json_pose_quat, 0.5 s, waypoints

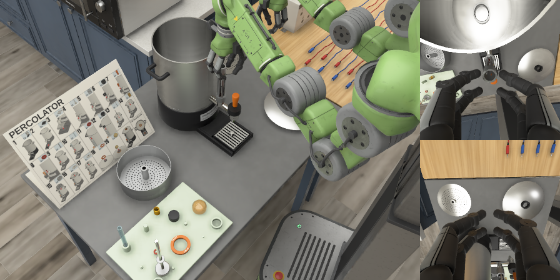R 493 -370 270, 0 0 -100, -97 26 0, 12, tips 19 -14 146, 18 14 147, -18 14 147, -18 -14 146. L 516 -59 318, 0 0 -100, -46 -89 0, 31, tips 18 23 146, 18 -24 147, -18 -21 146, -18 21 146. Base. Camera 137 813 1256, 26 -53 -81, -89 -45 1
{"right": {"position": [0.493, -0.370, 0.270], "rotation": [0.000, 0.610, -0.792, 0.002], "gripper": 0.012, "thumb": [0.019, -0.014, 0.146], "index": [0.018, 0.014, 0.147], "middle": [-0.018, 0.014, 0.147], "ring": [-0.018, -0.014, 0.146]}, "left": {"position": [0.516, -0.059, 0.318], "rotation": [0.002, 0.972, -0.236, -0.001], "gripper": 0.031, "thumb": [0.018, 0.023, 0.146], "index": [0.018, -0.024, 0.147], "middle": [-0.018, -0.021, 0.146], "ring": [-0.018, 0.021, 0.146]}, "base": [0.000, 0.000, 0.000]}

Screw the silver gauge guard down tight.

{"right": {"position": [0.494, -0.370, 0.270]}, "left": {"position": [0.515, -0.065, 0.319], "rotation": [0.001, 0.998, -0.065, -0.002], "gripper": 0.019, "thumb": [0.018, 0.018, 0.146], "index": [0.018, -0.018, 0.146], "middle": [-0.018, -0.016, 0.146], "ring": [-0.018, 0.016, 0.146]}}
